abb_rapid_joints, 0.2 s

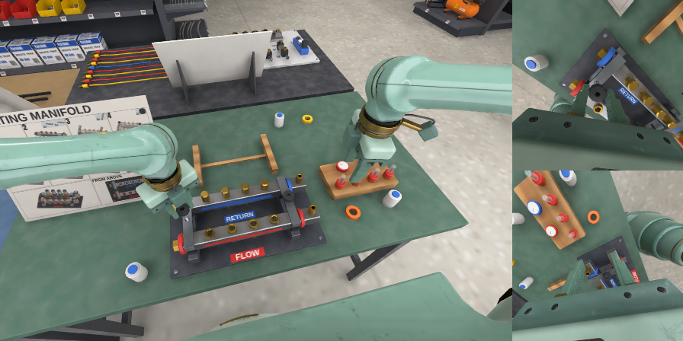R joints 93 68 -101 122 113 -96 10, 371 -302 221, 1 0 -100, -97 26 -1, 48. L joints 84 28 -104 104 103 -88 -46, 405 97 136, 0 0 -100, 50 -87 0, 30. Torso joints 451. Base. Camera 106 -17 631, 59 -14 -79, -23 -97 0
T_ROB_R: MoveAbsJ [93.3,67.6,-101.1,122.4,113.3,-96.5,9.6], vmax, fine, tool0;
T_ROB_R: g_MoveTo 47.9;
T_ROB_L: MoveAbsJ [83.6,27.9,-104.0,103.7,103.2,-88.3,-45.7], vmax, fine, tool0;
T_ROB_L: g_MoveTo 30.5;
Set_torso [450.8];
Set_base [0.0,0.0,0.0];

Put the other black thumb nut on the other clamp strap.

T_ROB_L: MoveAbsJ [81.6,27.4,-104.4,102.7,100.9,-87.1,-46.1], vmax, fine, tool0;
T_ROB_L: g_MoveTo 20.7;
Set_base [-0.1,0.1,0.0];
